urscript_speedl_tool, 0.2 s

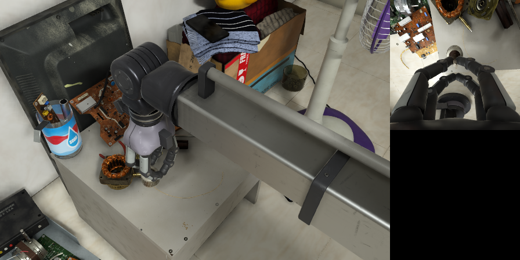R -81 604 457, 0 100 0, 67 0 74, 2, tips 18 -9 147, 18 9 147, -18 7 146, -18 -4 146. Camera 758, 0 73 68, 100 0 0

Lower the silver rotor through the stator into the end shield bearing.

speedl(in_tool([0.207, -0.017, -0.002, -0.03, 0.02, -0.04]), a=5)
rq_move(255)
set_thumb([0.000, 0.000, 0.000])
set_index([0.000, 0.000, 0.000])
set_middle([0.000, 0.000, 0.000])
set_ring([0.000, 0.000, 0.000])
